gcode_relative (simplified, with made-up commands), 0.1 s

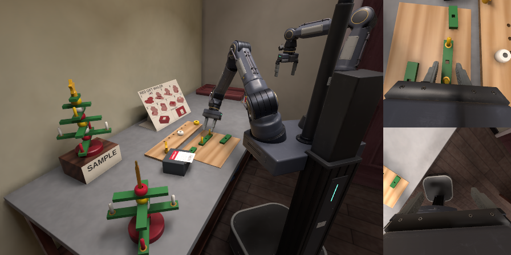R 407 -181 376, 0 0 -100, 0 -100 0, 110. L 395 318 74, -40 42 -82, 73 69 0, 40. Base. Camera -653 719 656, 86 -24 -45, -28 -96 -1

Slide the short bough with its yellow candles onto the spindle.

T2 G91 G1 X0.6 Y0.0 Z-9.6
